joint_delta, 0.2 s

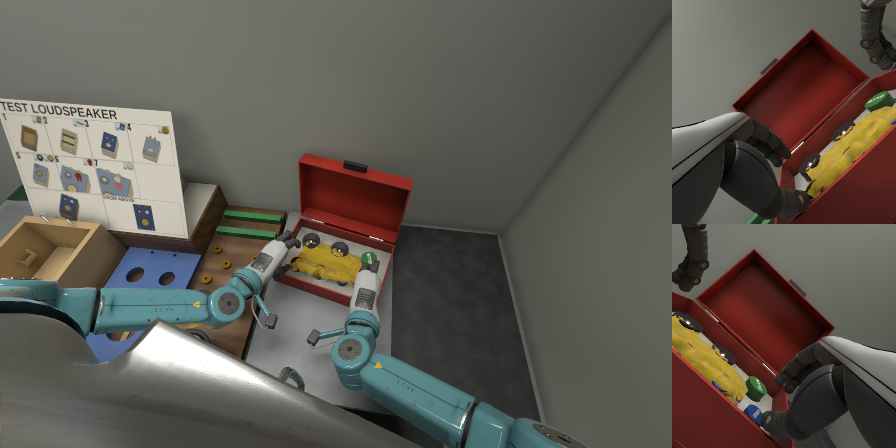R joints 30 -4 -92 62 -50 -68 108, 426 92 78, 58 7 -81, 80 10 59, 35, tips 15 22 124, 21 72 125, 4 72 125. L joints 6 50 -59 93 -72 -44 126, 417 288 79, 59 -3 -81, -81 4 -59, 44, tips 16 -18 124, 21 -77 125, 4 -77 125. Torso joints 410. Base. Head 24 53. Camera 105 30 719, 56 24 -79, 40 -92 0

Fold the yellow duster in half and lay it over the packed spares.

R498505500515500493492501t500500500i500500500m500500500 L493504500507497494501506t499505500i500500500m500500500 B500500500 E500500
